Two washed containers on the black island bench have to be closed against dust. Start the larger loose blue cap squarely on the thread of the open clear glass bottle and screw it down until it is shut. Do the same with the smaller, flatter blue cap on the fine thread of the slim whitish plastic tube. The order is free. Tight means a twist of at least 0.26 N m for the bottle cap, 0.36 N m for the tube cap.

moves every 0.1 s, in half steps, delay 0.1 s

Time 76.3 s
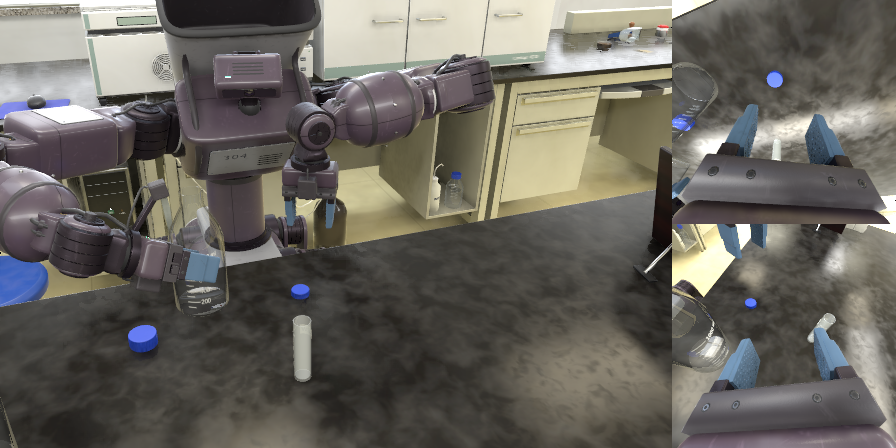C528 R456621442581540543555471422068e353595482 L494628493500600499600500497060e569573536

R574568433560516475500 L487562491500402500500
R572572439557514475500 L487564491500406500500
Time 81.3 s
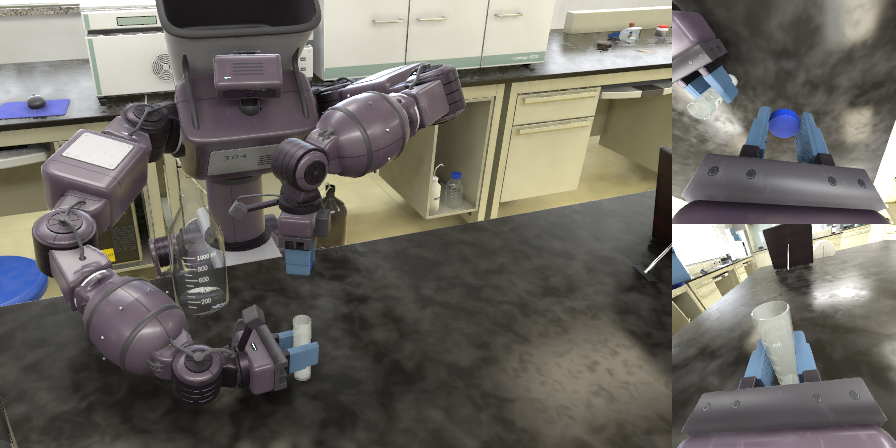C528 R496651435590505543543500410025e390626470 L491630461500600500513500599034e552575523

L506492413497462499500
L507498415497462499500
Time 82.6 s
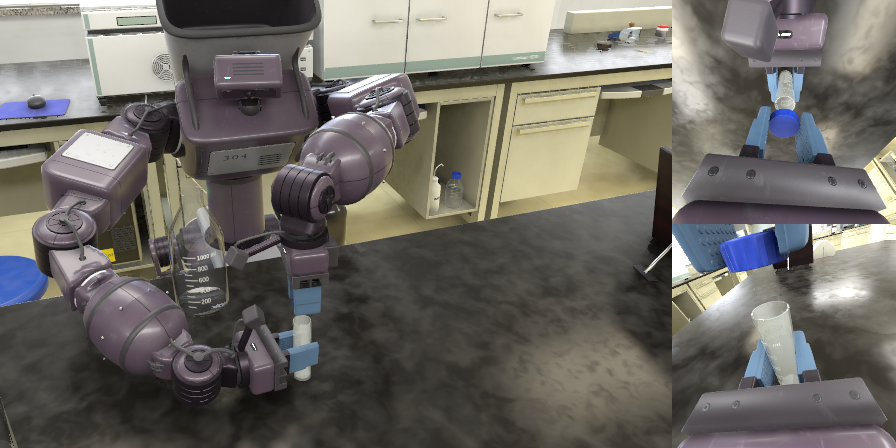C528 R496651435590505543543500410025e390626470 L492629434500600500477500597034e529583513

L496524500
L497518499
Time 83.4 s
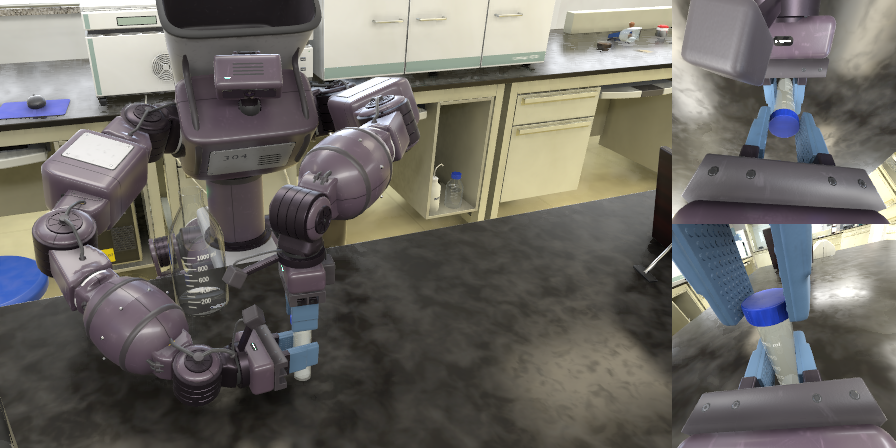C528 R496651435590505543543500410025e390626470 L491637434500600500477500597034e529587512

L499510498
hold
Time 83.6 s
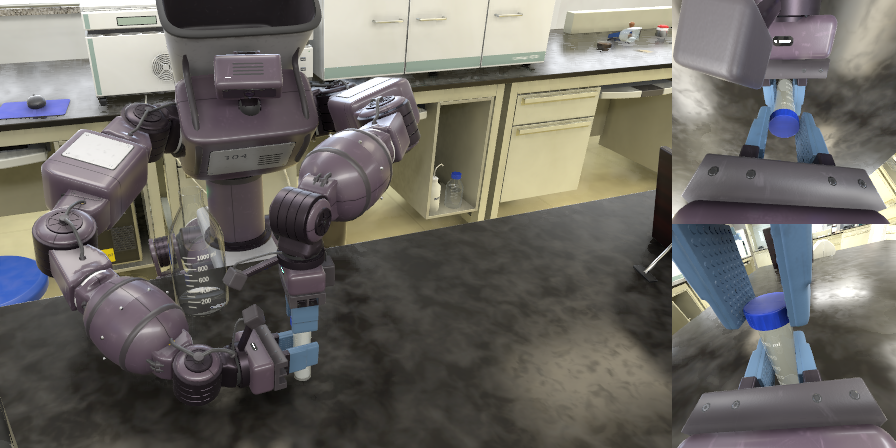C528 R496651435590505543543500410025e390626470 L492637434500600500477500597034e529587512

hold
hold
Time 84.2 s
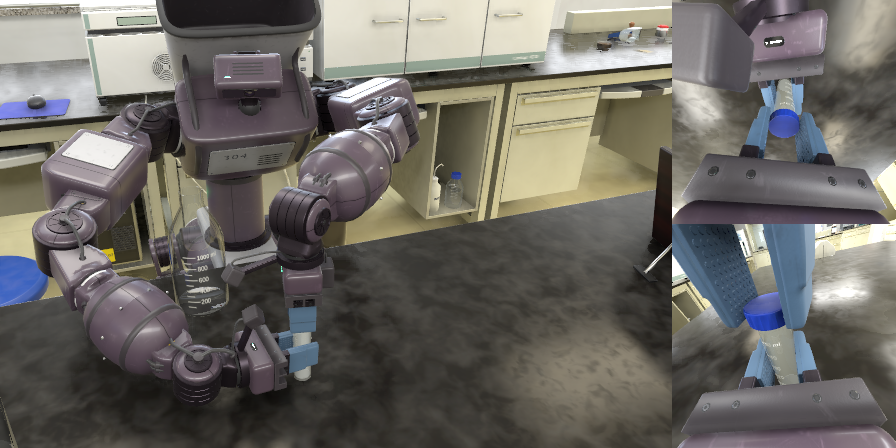C528 R496651435590505543543500410025e390626470 L491638434500600500492500600034e529587512

L500508500500576500500
L500508500500580500500
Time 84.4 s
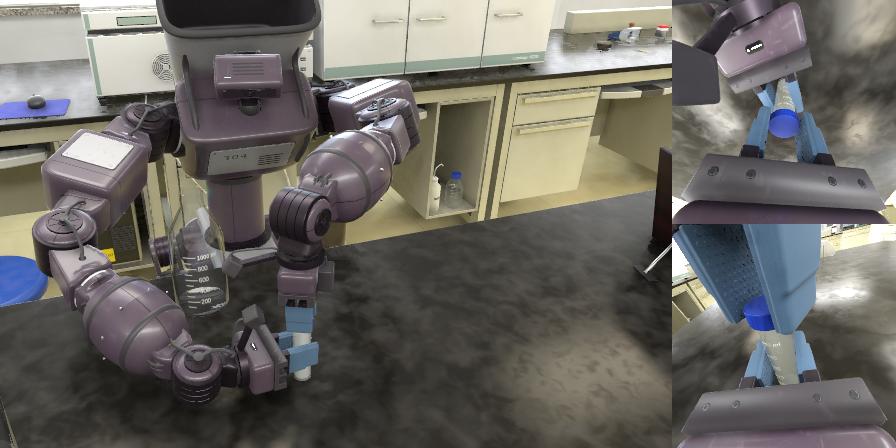C528 R496651435590505543543500410025e390626470 L491638434500600500518500598034e530588512

L500508500499580498500
L500508500501580497500
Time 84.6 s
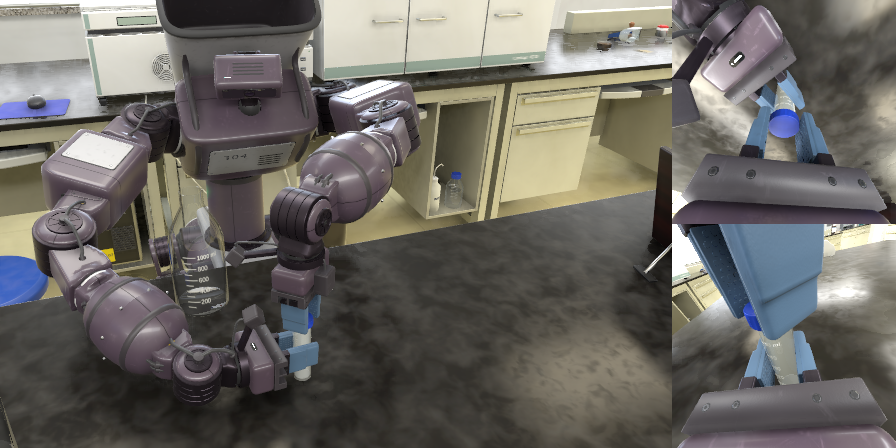C528 R496651436590505543543500410025e390626470 L491638434499600500551501586034e531589512

L499508498502580499500
L499508498502580499500
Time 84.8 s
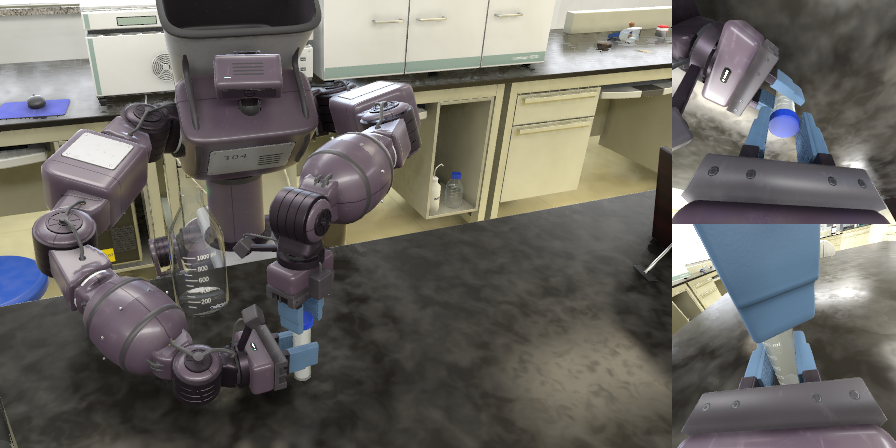C528 R496651435590505543543500410025e390626470 L491638434500600500568500573034e531589511

L500508500499580498500
L500508500499580498500
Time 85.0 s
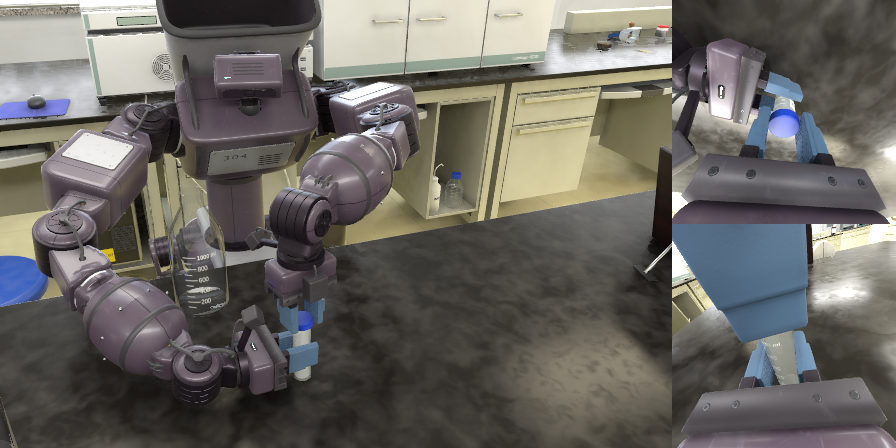C528 R495651435590505543543500410025e390626470 L491638434500600500586500552034e530590511

L500510500500580500500
L500510500502578499500
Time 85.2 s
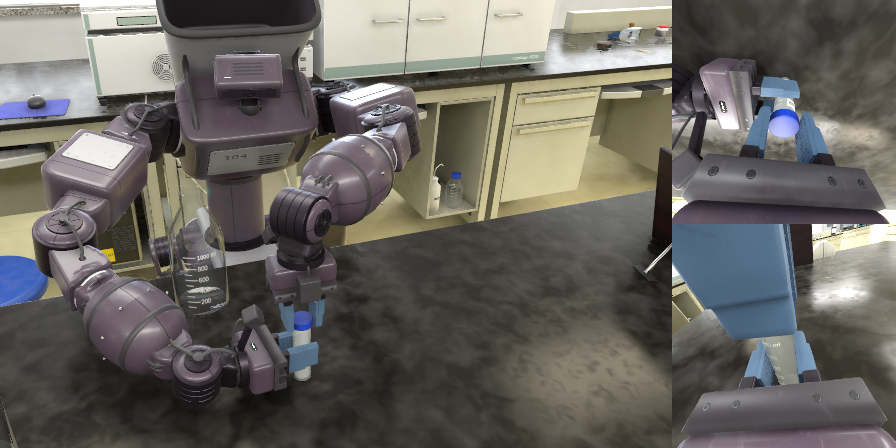C528 R496651435590505543543500410025e390626470 L491638434499600500597501526034e531591511

L500508500501578497500
L500508500501580497500
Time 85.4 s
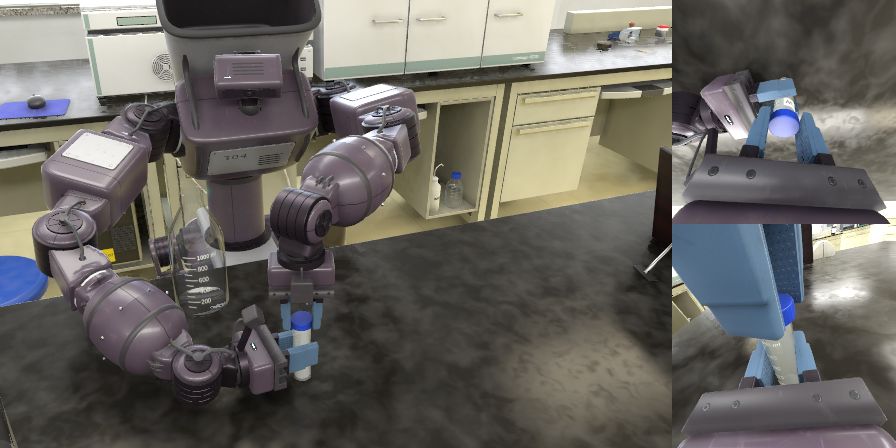C528 R495651435590505543543500410025e390626470 L491638434499600500600501499034e531592511

L500508500499580498500
L502508499499580498500
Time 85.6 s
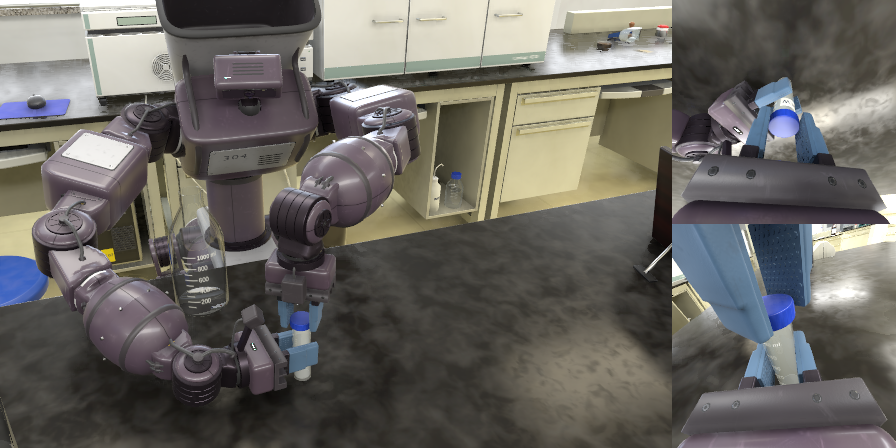C528 R495651435590505543543500410025e390626470 L491638434499600500596501470034e531592511

L502510499501580497500
L500510500501580497500
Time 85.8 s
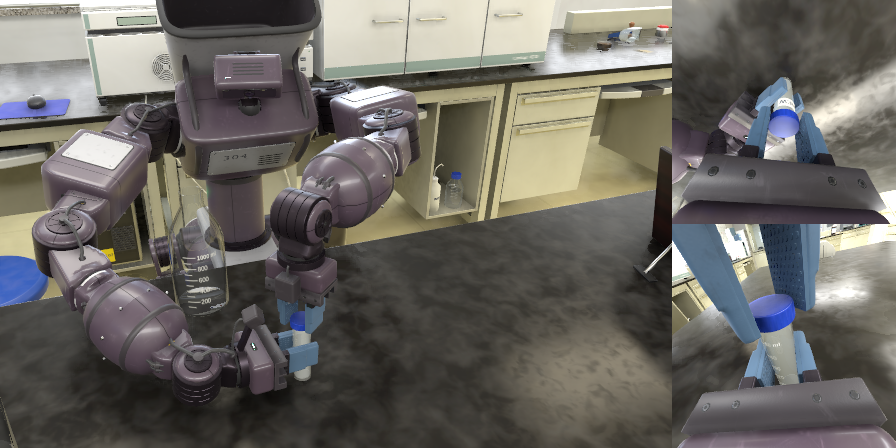C528 R496651436590505543543500410025e390626470 L491638434499600500584501445034e531593511

L500510500499580498500
L502510499499580498500
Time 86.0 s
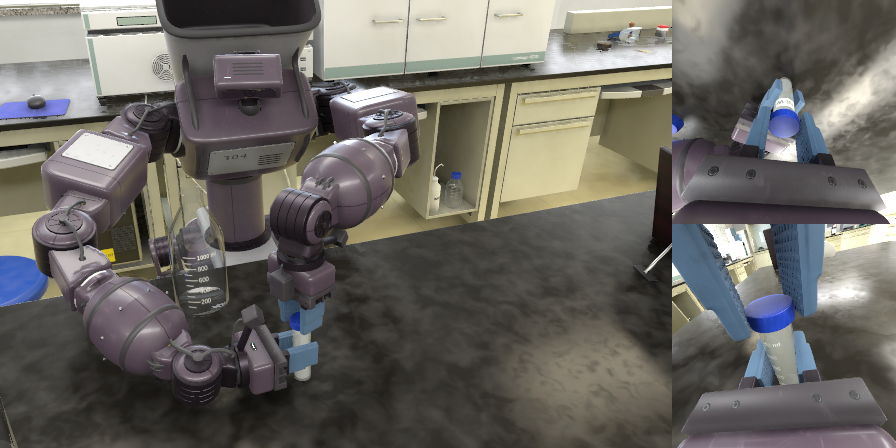C528 R495651436590505543543499410025e390626470 L491638434499600500565501424034e531593511

L502508499499580498500
L499510498499580498500
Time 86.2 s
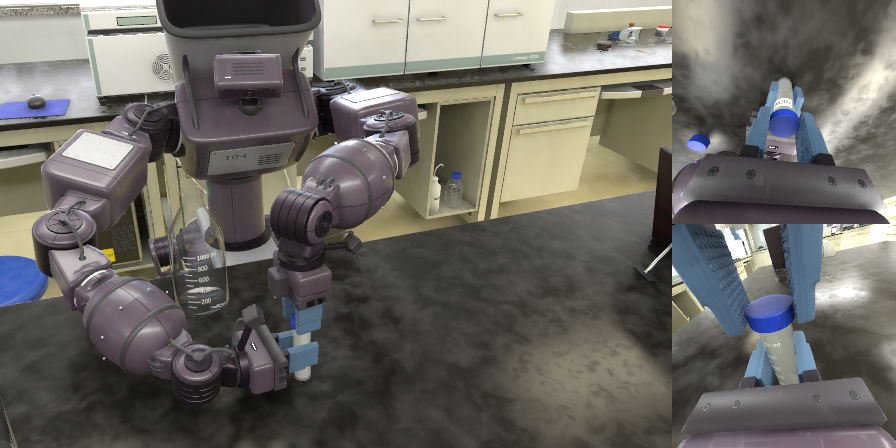C528 R496651436590505543543499410025e390626470 L491638434499600501541501409034e531594511

L499508498499578498500
L499508498499578498500
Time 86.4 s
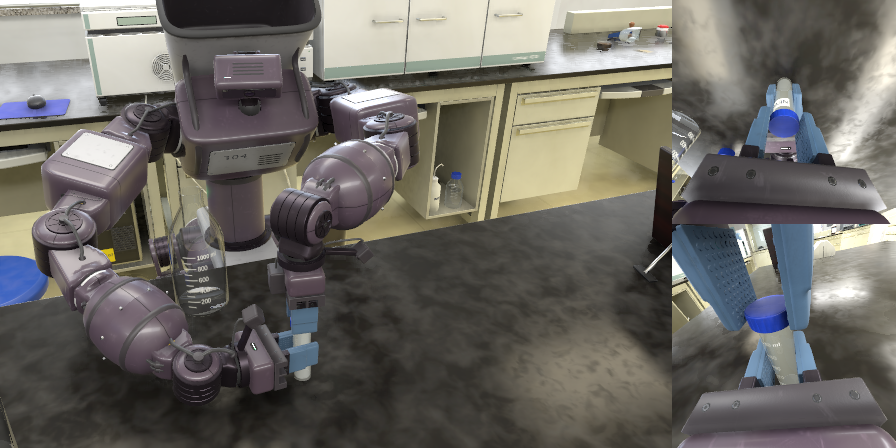C528 R496651436590505543543499410025e390626470 L491638434499600501514501401034e531594511

L499510498499580498500
L502510499499580498500
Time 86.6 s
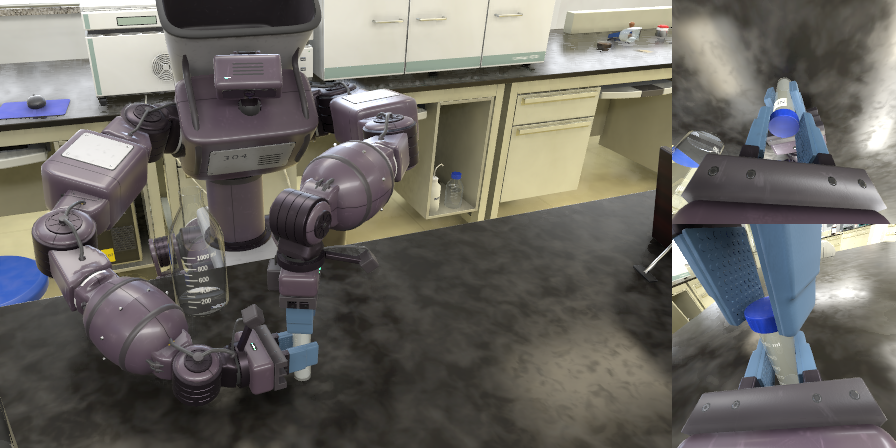C528 R495651436590505543543499410025e390626470 L491638434500600501487501401034e531595511

L500508500497580499500
L500508500497580499500
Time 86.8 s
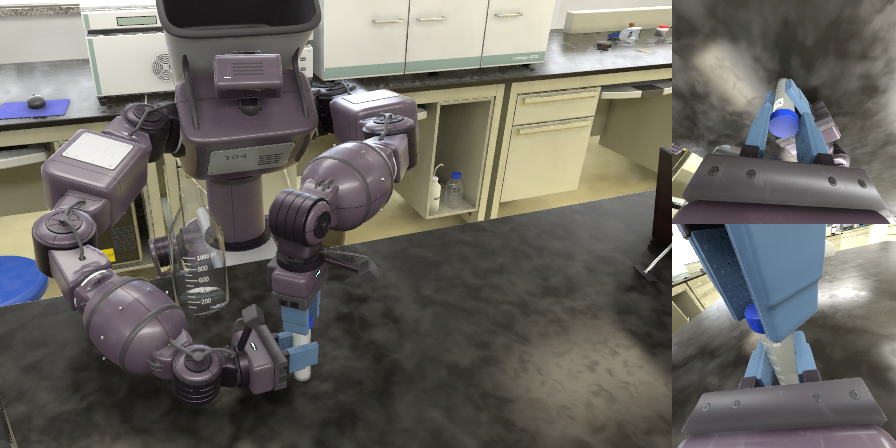C528 R496651436590505543543499410025e390626470 L492638434500600501459501409034e531595511

L499510498499580498500
L499510498500578500500
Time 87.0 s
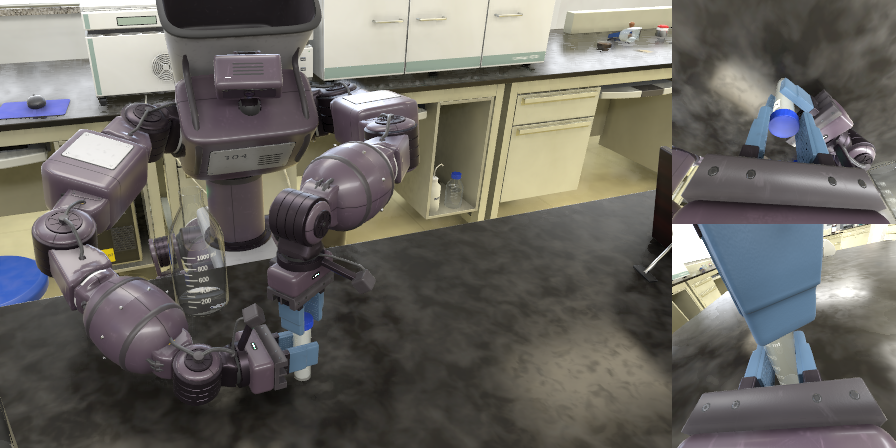C528 R496651436590506543543499410025e390626470 L492638434500600500435501424034e531595511

L499508498500574500500
L500508500498562501500
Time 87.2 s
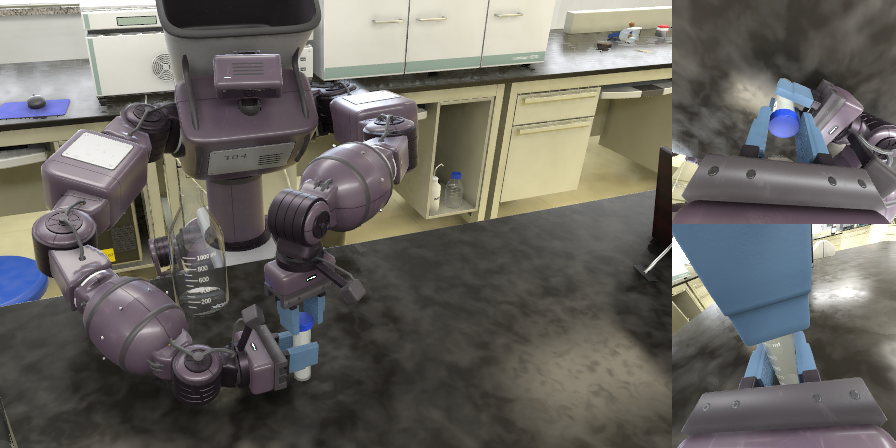C528 R496651435590505542542500409025e390626470 L492638434501600501417501444034e531596511

L500508500498550501500
L500510500500538500500
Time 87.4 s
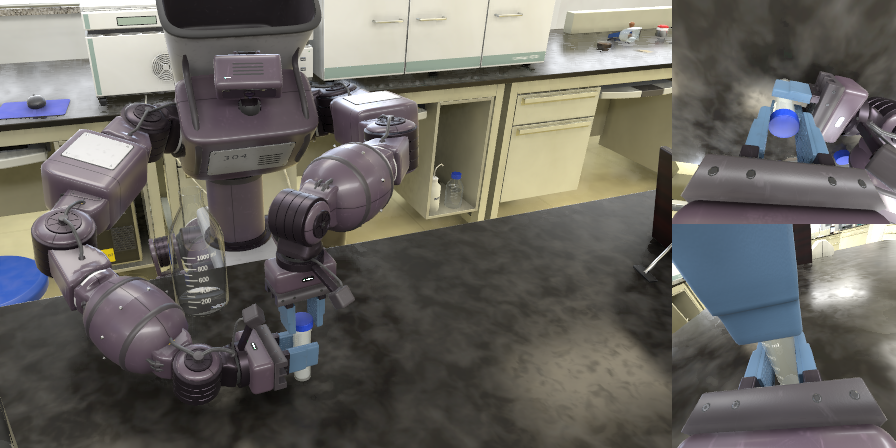C528 R496651435591505542542500409025e390626470 L492638434501600500408500461034e531596511

L500508500500528500500
L498510501500518500500
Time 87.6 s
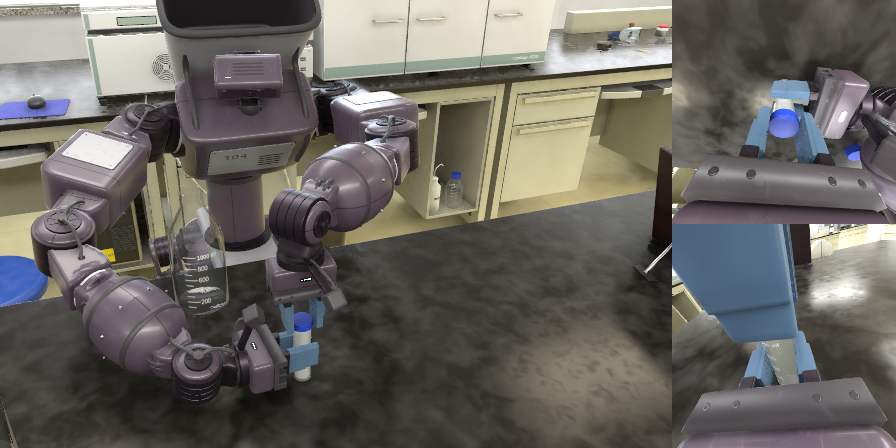C528 R496651435591505541541500409025e390626470 L492638434501600500404500471034e532596511

hold
hold
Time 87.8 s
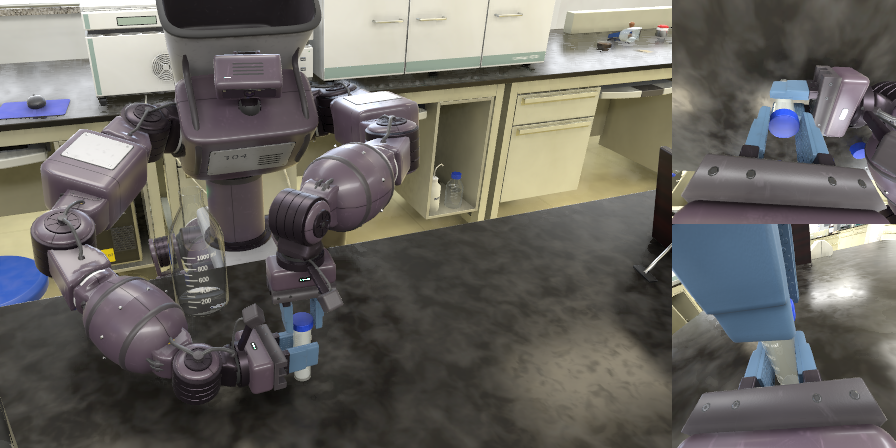C528 R496651435591505541541500409025e390626470 L492638434501600499403500475034e532596511

hold
R500500500501496502540 L500504500503504501526
R500500500501496502540 L500500500
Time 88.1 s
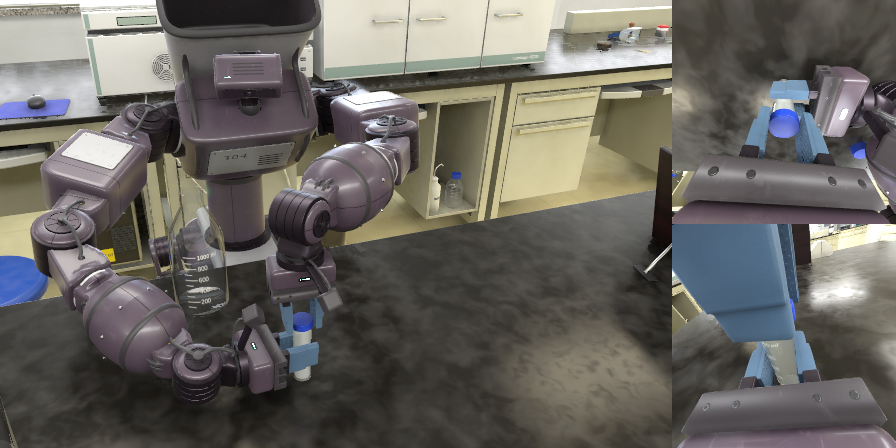C528 R496651435591505541541500409025e390626470 L492638434501600499403500475034e532596511

R498500501500496500540 L498500501
R498500501500496500540
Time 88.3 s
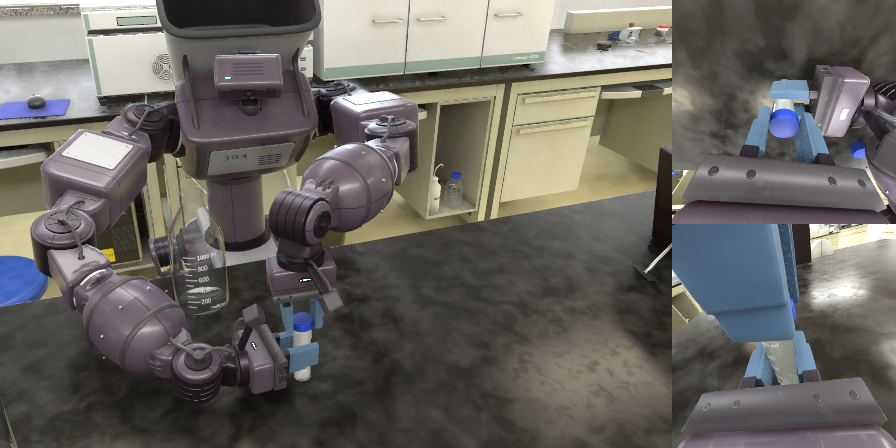C528 R496651435591506541541501409025e390625470 L492638434500600500403500475034e531596511

R500500500500496500536 L498500501500504500500
hold
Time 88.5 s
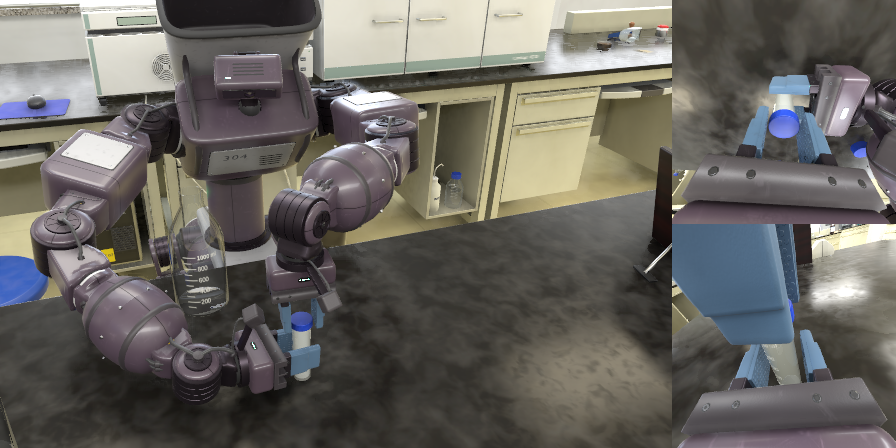C528 R495651435591505542542500409046e390625470 L491638434500600500403500476045e531596511

hold
hold
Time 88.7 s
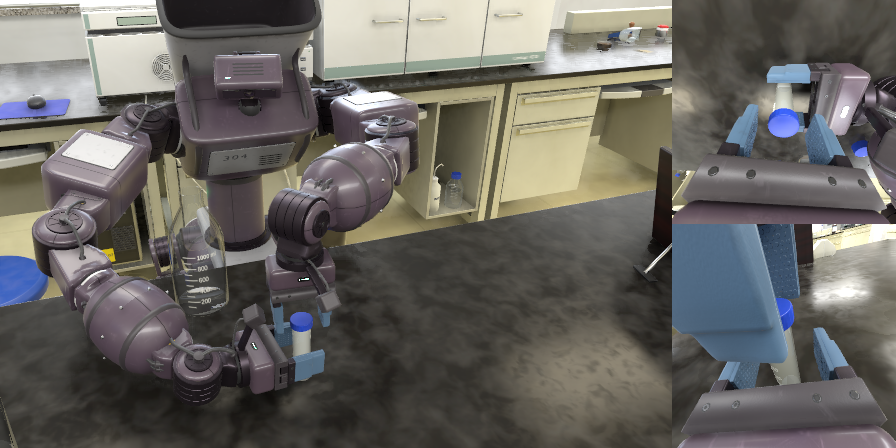C528 R496651435590505543543500410068e391625470 L491638434500600500403500477060e531596511

hold
hold
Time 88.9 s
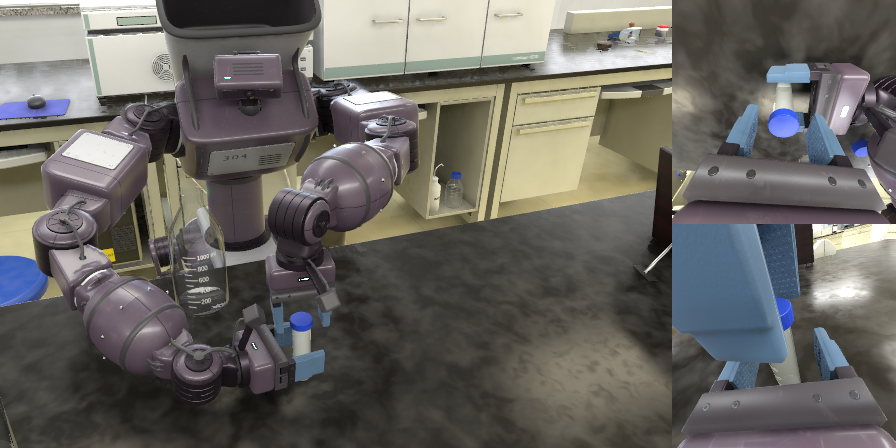C528 R496651435590505543543500410068e391625470 L491638434500600500403500477060e532596511

hold
hold
R500504500
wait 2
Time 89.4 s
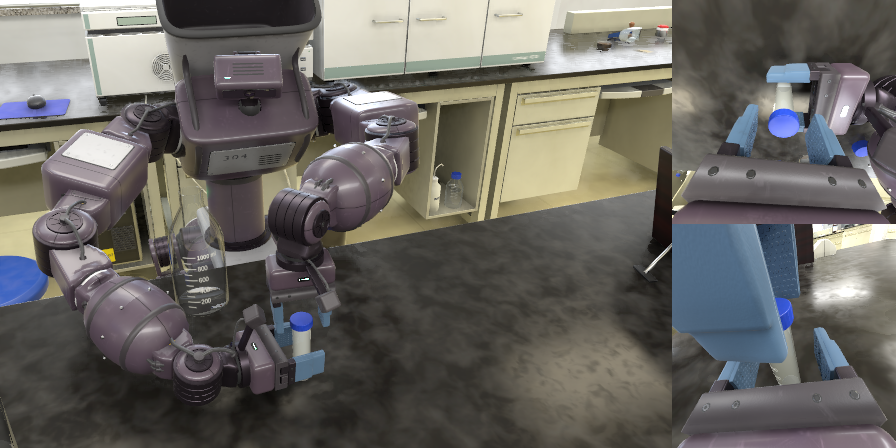C528 R496651435590506543543500410068e391625470 L491638434500600500403500477060e531596511

hold
R477494491 L503480501500498500500
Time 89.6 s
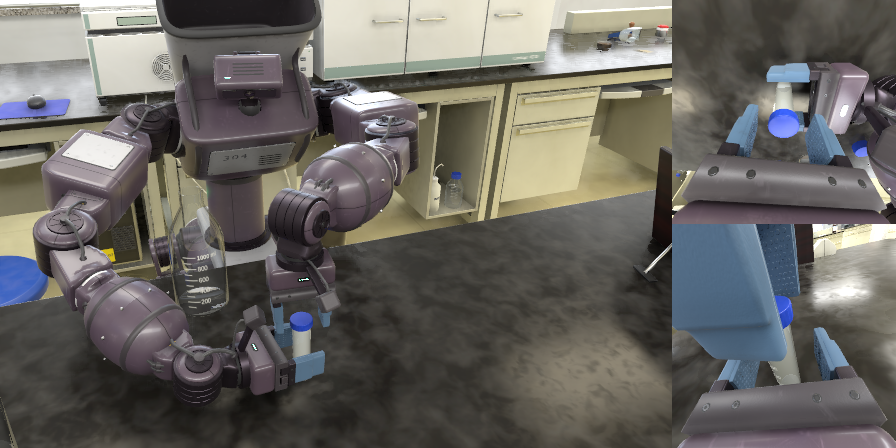C528 R496651435590505543543500410068e391626470 L491638434500600500403500477060e531596511

R453486483499502503500 L503458501498496501500
R424476478494502513500 L502430499497496499500
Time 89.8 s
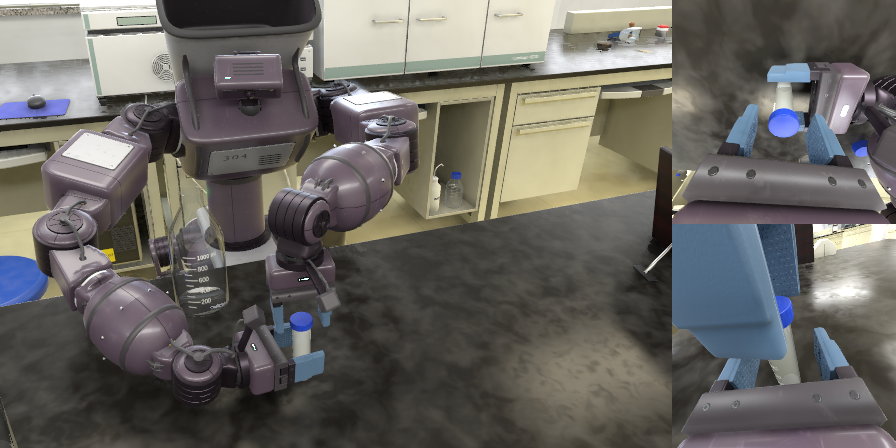C528 R494651435590506543543500410068e390625470 L492637434500600500403500476060e531596511

R409470485487500528500e432428506 L498420501
R394466495474498545500e419396512 L500416500
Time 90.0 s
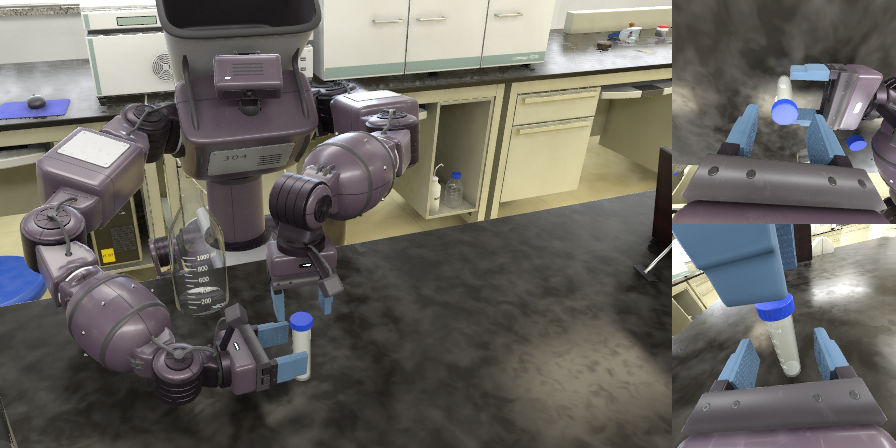C528 R487649433590509542542501409068e384622470 L492630434500600499403500475060e531592511

R391464508461494554500e417384523 L500422500
R396466520442484547500e423396528 L502436499
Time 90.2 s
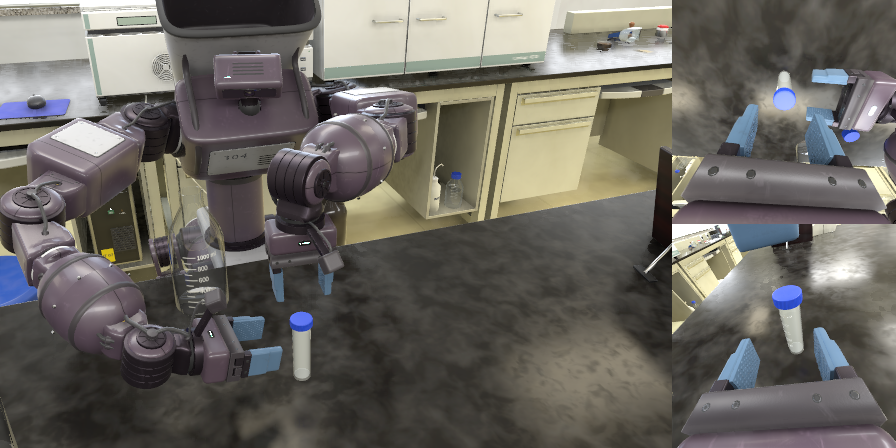C528 R477645432587526541543499410068e376612471 L492621434501600499403500475060e529587512

R408468526426468533507e432414535 L500452500
R414468532420454528500 L500478500
